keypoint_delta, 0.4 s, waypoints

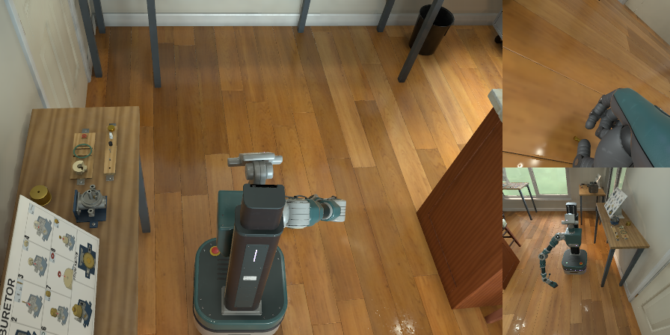R 390 2172 1243, -1 100 0, -99 -1 14, 6, tips 17 31 106, 18 62 107, 7 43 75, -10 40 66, -22 39 59. Base. Camera 2193, 8 81 59, 100 -9 0

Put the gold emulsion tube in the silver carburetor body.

R500527501500501497500501497t500500499i500500500m500500500r500501499l500500500 B500500500
